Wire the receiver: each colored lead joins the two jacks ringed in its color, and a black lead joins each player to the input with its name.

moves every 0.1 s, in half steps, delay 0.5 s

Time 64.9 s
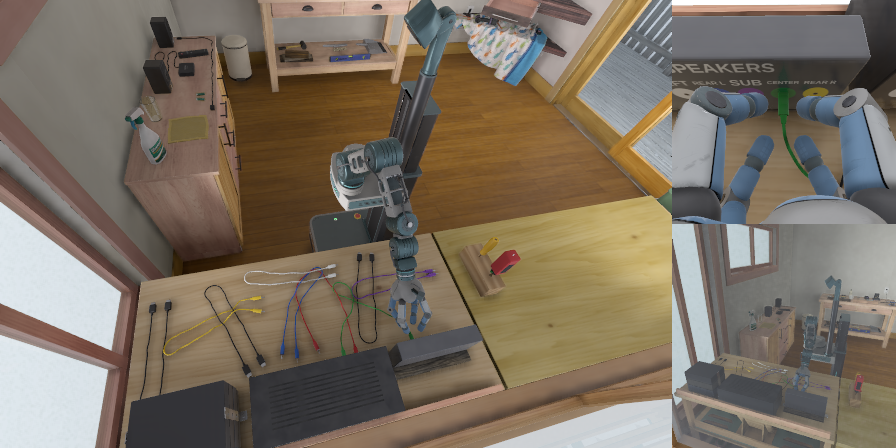C555 R575745326516568428420552531042t500467659i530500658m500528658r472500658e544657429

Rt500501500
R495500506502496501500t500499500i501500500m500502500r499500500
R487502517502486501500
R474502531500474500500
R465502539500466500500t500499500r499500500
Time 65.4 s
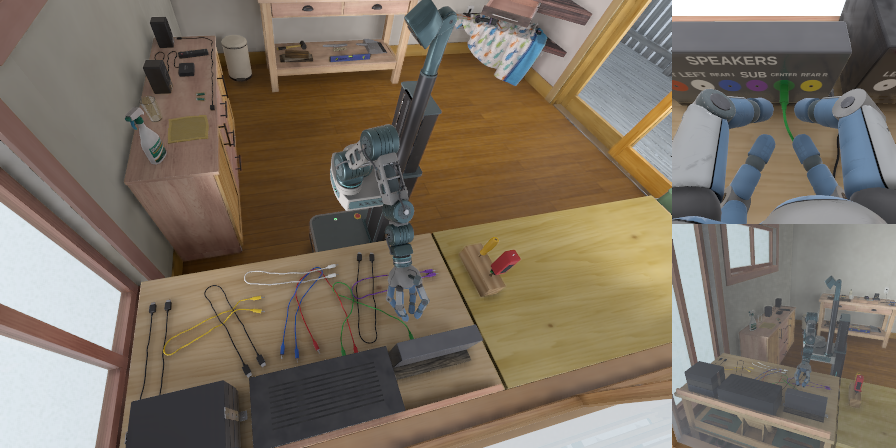C555 R573741331518564425421555528035t500473658i527500657m500526658r473500658e542654433

R463502542500462500500
R463502545503460500500
R463502545503460500500
R462502544501460498500
R463502545501460498500
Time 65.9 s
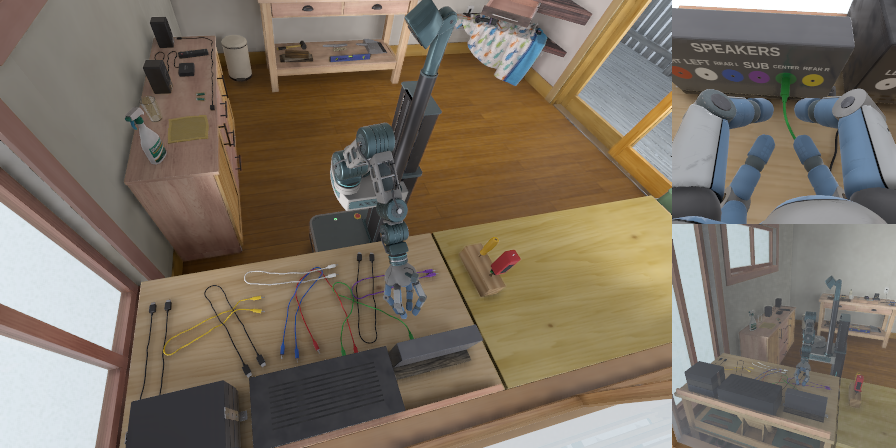C555 R570741335526564428418554518036t500472658i528500658m500528658r473500658e533653435

R462502544501460498500
R467502540500464500500
R473502532500470500500
R483502522501480498500
R490500510501490498500
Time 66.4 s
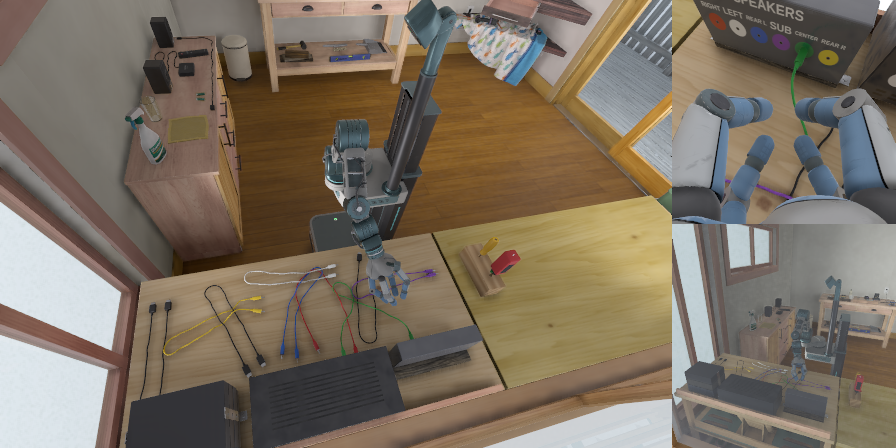C555 R562742347548565442416553490037t500472658i528500658m500528658r472500658e516654437

hold
hold
hold
B504500501
B516500502
